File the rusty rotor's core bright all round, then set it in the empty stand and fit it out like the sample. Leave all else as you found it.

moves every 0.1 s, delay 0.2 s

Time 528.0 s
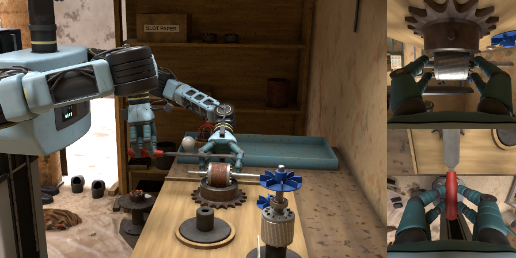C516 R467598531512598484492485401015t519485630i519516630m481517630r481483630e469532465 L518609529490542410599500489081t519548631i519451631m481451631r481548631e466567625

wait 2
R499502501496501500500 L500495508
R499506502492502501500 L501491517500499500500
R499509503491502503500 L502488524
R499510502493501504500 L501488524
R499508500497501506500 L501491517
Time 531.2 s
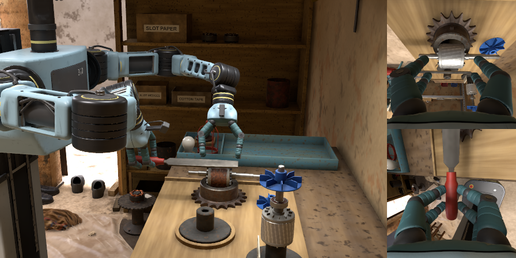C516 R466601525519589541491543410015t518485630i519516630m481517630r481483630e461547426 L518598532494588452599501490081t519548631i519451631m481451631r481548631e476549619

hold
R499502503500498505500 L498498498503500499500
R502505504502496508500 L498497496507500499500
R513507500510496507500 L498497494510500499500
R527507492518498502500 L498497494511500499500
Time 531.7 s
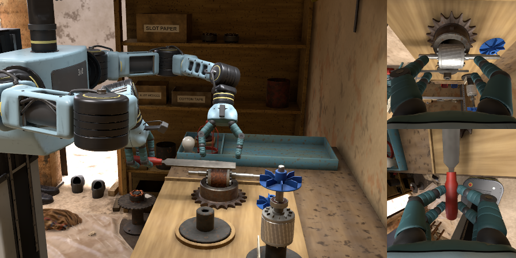C516 R466602525513590541491543410015t518485630i519516630m481517630r481483630e461547426 L518598531495589455599501489081t519548631i519451631m481451631r481548631e476548618

R537507487524499499500 L498497493511500499500
R540508486526499498500 L498497493511500498500
R541510488528499498500 L499498494510500499500
R535510490527499498500 L499498495510501499500
R506507495517501498500 L499498495510501499500
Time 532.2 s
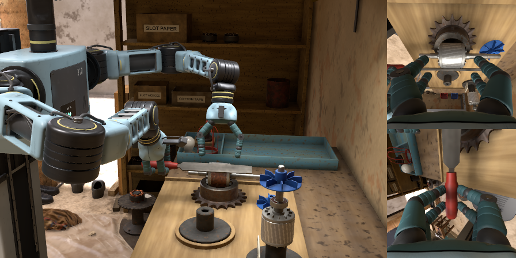C516 R481604522513572568493569428015t518485629i519516630m481517630r481483630e449558413 L518597528496595470599501490081t519548631i519451631m481451631r481548631e481544611

R473502502504502498500 L498498495511500498500
R446498509495500501500e495498496 L498498496511500498500
R441496512493497503500e502496501 L497498496510500498500
R468499507500495503500 L498498495510500498500
R502504500510495501500 L499499494510500499500
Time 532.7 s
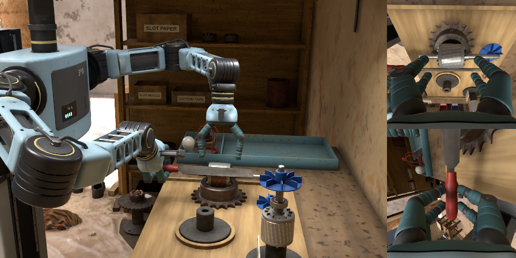C516 R472605522517565574493576435015t518485629i519516630m481517630r481483630e443561408 L517596526498599486599501489081t519548631i519451631m481451631r481548631e484541603

R528508494518497500500 L500499493511500499500
R539509492523498499500 L499499493511500499500
R542510493525499498500 L498500494511500498500
R537510495525499497500 L498500495510500498500
R509506499516501497500 L498500496510500498500
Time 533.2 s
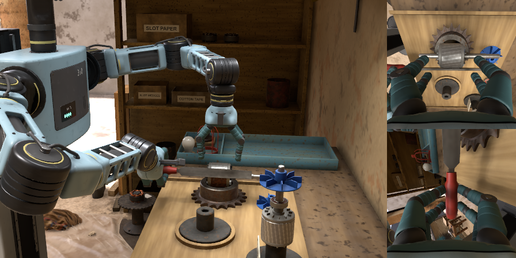C516 R481607519515546588495589454015t518485629i519516630m481517630r481483630e437566406 L517596524499600502599501489081t519548631i519451631m481451631r481548631e487538593

R476500504504502499500 L498500495510500499500
R452496509495499501500 L498500496510500499500
R447494510493496502500e509464491 L498500495510500499500e502494475
R471498507499495501500e502489497 L498501495510500498500
R501502503507496500500 L499501495510500498500
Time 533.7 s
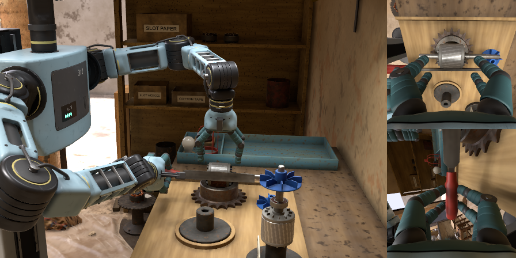C516 R474608519518538591495592462015t518485629i519516630m481517630r481483630e433566403 L517597522501599517599501490081t519548631i519451631m481451631r481548631e488536583

R523505501514497499500t500530485m500452457 L499501495510501499500
R533506498519497498500 L499501495510501499500
R535507497522498497500 L498502495510500499500
R535508498523499497500 L498503496510500498500
R524505497517502498500 L499508499511500498500
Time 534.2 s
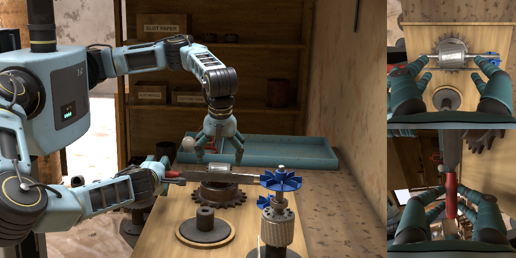C516 R481610518516521596498598480015t518485630i519516630m481517630r481483630e426582407 L517597519502595532599501489081t519548631i519451631m481451631r481548631e488535573

R511502495510506498500 L499514502511500498500
R498500492503505499500 L499518505511500499500
R491499488 L499519506510500499500
R488499487 L499519508507500499500
R488499490 L500518509
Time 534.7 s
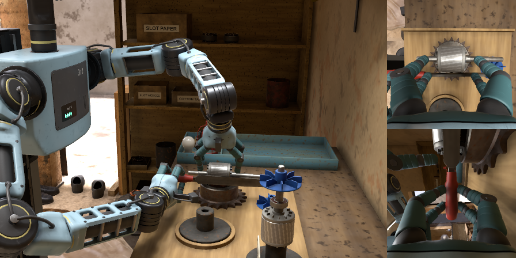C516 R487611515523505597499600495015t518485630i519516630m481517630r481483630e419591411 L517603520504588547599501490081t519548631i519451631m481451631r481548631e488538564

R491499495 L500513508
hold
hold
hold
hold
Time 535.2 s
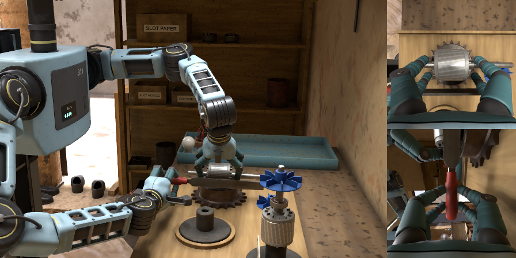C516 R484611512523505597499600495015t518485630i519516630m481517630r481483630e416590409 L517608522504587550599501490081t519548631i519451631m481451631r481548631e488541564

hold
hold
R500499502 L499499502
hold
hold
L499500502
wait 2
R499500501501501499500t500530483 Lt500495500i500505500m500504500r500496500
R498500501502502499500 L499500502
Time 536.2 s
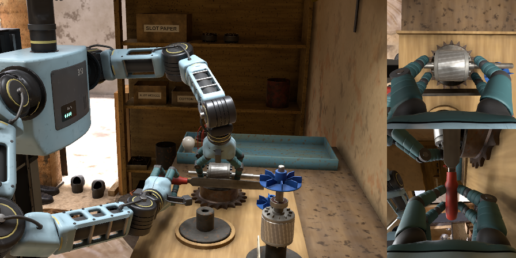C516 R484611512523505597499600495015t518485630i519516630m481517630r481483630e416590409 L517608522504587550599501490081t519548631i519451631m481451631r481548631e488541564

Lt500495500i500505500m500504500r500496500
Lt500495500i500505500m500504500r500495500
Lt500495500i500505500m500505500r500495500
Lt500495500i500505500
L499500501t499500500i500505500m500505500r500495500
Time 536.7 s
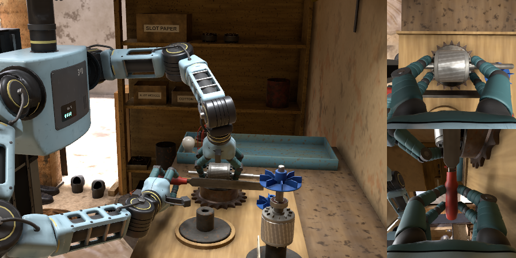C516 R484611512524503597499600497015t518485630i519516630m481517630r481483630e414591410 L517608523504587550599501490067t519541631i519458631m481457631r481543631e488541565

Lt500501500i500501500m500505500r500495500
R499499501500500499500 Lm500499500r500500499
R499498501499500499500 L499499501499500500500t500483498i500524497m500523497r500477497
R499495502493499500500 L500496502493500501500t500467492i500547485m500546485r500453485
R499491503486499501500 L500492504486500502500t500456484i500560469m500560469r500440469
R498486504479500502500 L500490505478500502500t500458484
R497483505475500502500 L499490506474500502500i500560468r500442469
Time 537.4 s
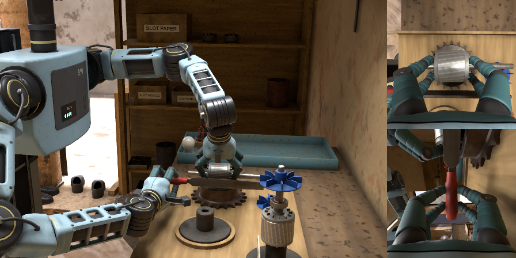C516 R483611513524507597499600493015t518485630i519516630m481517630r481483630e417587408 L517608523504589546599501490061t518538631i519461631m481461631r481538631e489540569

R495481505473500502500 L499490506472500503500
R494481506472500502500e549423495 L499492507471499503500t500460485
R493480508470500502500e545433506 L499493508469499503500
R493481511467501503500e542449515 L500494508467499503500
R492481514465502503500e545458526 L500494508465500504500
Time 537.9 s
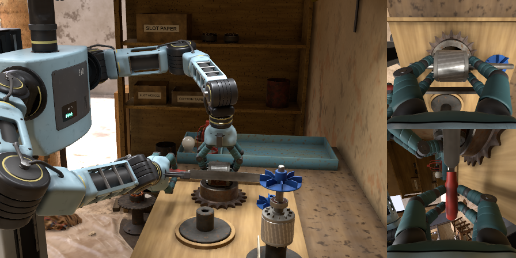C516 R482605515522543587496590456015t518485630i519516630m481517630r481483630e436558402 L517607524500600509599501489060t518537630i519461631m481461631r481538631e488541592

R490482516464502502500 L500495508464500504500
R487483519464501502500 L500496508463500504500
R485486520464500503500 L500497508463500504500
R483488522465500503500 L500498508464500504500
R481490522466500503500 L500499508466499503500
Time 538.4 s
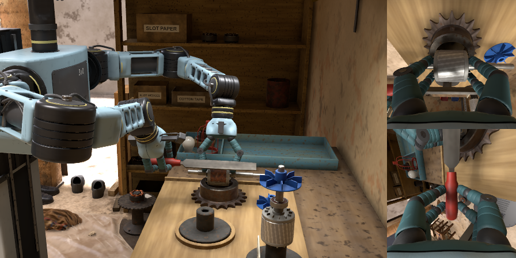C516 R478599520521581554491557418015t518485630i519516630m481517630r481484630e456541419 L517607526494590458599501489060t518537630i519461631m481461631r481538631e478551615

R480491521468500503500e527467577 L500501507468499503500
R479493520471500503500e518473575 L501503505470499503500
R480495519474500503500e511481569 L501505504473499503500
R482497517477500502500e505487562 L500505503476499502500
R486498511484500501500 L499504502484499501500
